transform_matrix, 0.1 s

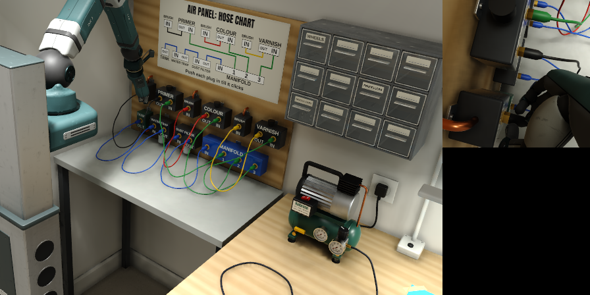R 637 208 209, 52 61 -60, -15 -62 -77, 9, tips 17 30 106, 18 64 108, 6 43 74. Camera -746 -1068 897, 77 47 -43, 56 -82 10
matrix: 0.840 -0.154 0.520 0.637 -0.490 -0.625 0.608 0.208 0.232 -0.765 -0.600 0.209; gripper: 0.009; thumb: 0.017 0.030 0.106; index: 0.018 0.064 0.108; middle: 0.006 0.043 0.074

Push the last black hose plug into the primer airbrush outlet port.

matrix: 0.838 -0.156 0.523 0.632 -0.494 -0.625 0.605 0.204 0.232 -0.765 -0.601 0.213; thumb: 0.018 0.030 0.106
